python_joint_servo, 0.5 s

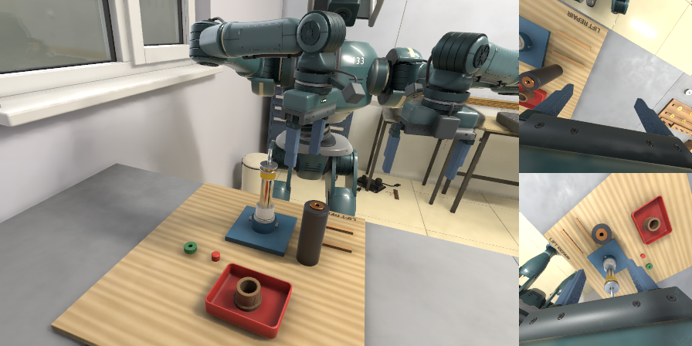R joints 104 21 -92 75 -77 98 -1, 525 -95 244, -1 0 -100, 82 -57 -1, 74. L joints 103 29 -91 84 -79 97 -125, 510 132 230, 0 0 -100, 0 100 0, 110. Torso joints 342. Base. Camera 1045 -143 456, -89 -5 -45, -10 99 7
right.servo_j([1.823, 0.374, -1.597, 1.307, -1.352, 1.703, -0.018])
right.gripper.move(0.074)
left.servo_j([1.798, 0.514, -1.588, 1.461, -1.385, 1.686, -2.185])
left.gripper.move(0.110)
torso.move(0.342)
base.move(0.000, 0.000, 0.000)

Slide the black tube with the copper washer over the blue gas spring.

right.servo_j([1.708, 0.224, -1.644, 1.135, -1.428, 1.592, -0.055])
left.servo_j([1.798, 0.514, -1.588, 1.462, -1.384, 1.686, -2.184])
